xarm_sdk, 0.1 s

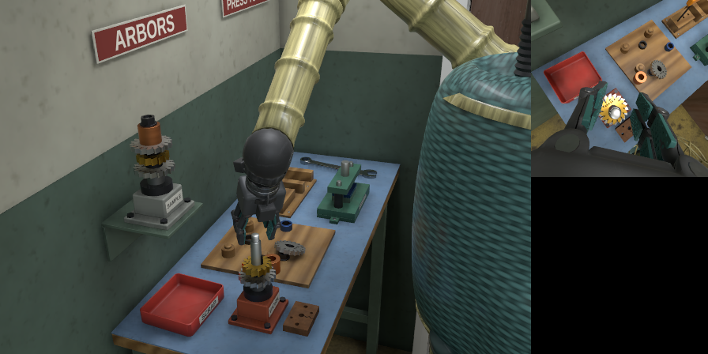R 443 247 210, 42 -19 -89, -44 -90 -2, 50. Camera -291 872 774, 67 -61 -42, -68 -73 -3
arm.set_servo_cartesian([442.8, 247.1, 210.5, -178.9, -27.3, -26.6])
arm.set_gripper_position(379)

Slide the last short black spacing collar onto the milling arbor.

arm.set_servo_cartesian([469.8, 226.0, 220.3, -179.2, -26.7, -27.9])
